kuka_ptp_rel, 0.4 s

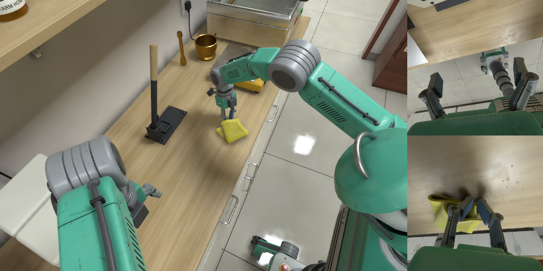R joints 121 1 -20 75 21 -62 -2, 558 -396 19, -21 8 -97, -39 -92 1, 10. L joints 153 16 39 83 -29 -84 35, 496 189 348, 0 0 -100, 0 -100 0, 116. Torso joints 238. Base. Camera 291 241 828, 32 -50 -80, -87 -48 -4

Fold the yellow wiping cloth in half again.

R: PTP_REL {A1 -0.24, A2 1.14, A3 -0.42, A4 -1.28, A5 -0.57, A6 -1.22, A7 -0.51}
R: GRIP(16.2)
